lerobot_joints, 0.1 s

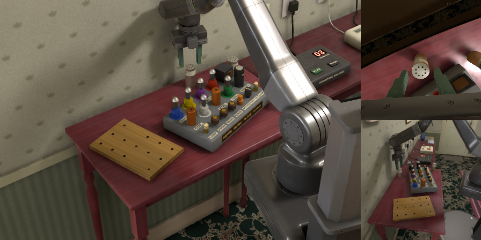R joints -17 58 62 0 60 17, 679 125 898, 0 0 -100, 0 -100 0, 49. Torso joints 494. Camera -954 607 2025, 75 -20 -63, -28 -96 -3
{"j1.pos": -17.4, "j2.pos": 58.0, "j3.pos": 61.6, "j4.pos": 0.0, "j5.pos": 60.4, "j6.pos": 17.3, "grip.pos": 45, "t1.pos": 494.2}

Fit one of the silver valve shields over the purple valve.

{"j1.pos": -17.4, "j2.pos": 58.5, "j3.pos": 61.9, "j4.pos": 0.0, "j5.pos": 59.5, "j6.pos": 17.3, "grip.pos": 45, "t1.pos": 494.1}
